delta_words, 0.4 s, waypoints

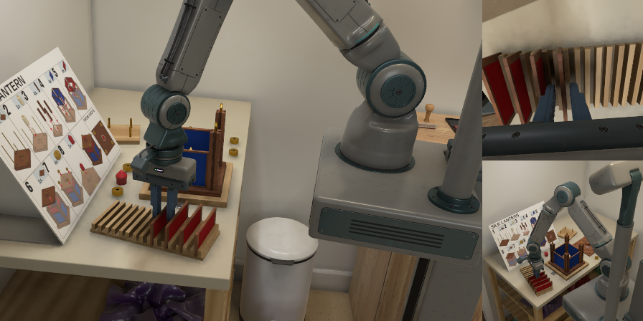R -108 567 893, 0 100 0, -96 0 29, 19. Base. Camera 619, 4 44 90, 100 -8 0

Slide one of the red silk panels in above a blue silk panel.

R down 3 tipaway 0 B500500500
